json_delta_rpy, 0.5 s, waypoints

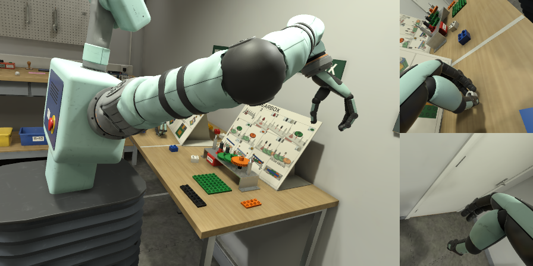R 449 -460 343, 0 0 -100, 51 -86 0, 46, tips 13 10 105, 20 68 106, 5 69 106. L 461 391 21, 0 0 -100, -27 96 0, 8, tips 14 -29 104, 20 -48 105, 5 -51 105. Base. Camera -141 -779 466, 56 77 -30, 82 -55 13

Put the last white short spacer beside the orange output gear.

{"right": {"position": {"x": -0.1, "y": -0.7, "z": -0.7}, "thumb": {"thumb_x": 0.0, "thumb_y": 0.3, "thumb_z": -0.1}, "index": {"index_x": -0.1, "index_y": -0.2, "index_z": 0.0}, "middle": {"middle_x": 0.0, "middle_y": 0.1, "middle_z": 0.0}}, "left": {"position": {"x": 0.0, "y": 0.0, "z": 46.0}, "rotation": {"roll": 0.0, "pitch": -0.1, "yaw": 0.0}, "grip": 0.00, "thumb": {"thumb_x": -0.1, "thumb_y": -12.7, "thumb_z": -3.6}, "index": {"index_x": -1.6, "index_y": 8.0, "index_z": -1.7}, "middle": {"middle_x": 0.0, "middle_y": 8.0, "middle_z": -3.0}}, "base": {"forward": -0.1, "left": 0.0, "turn_left": 0.0}}
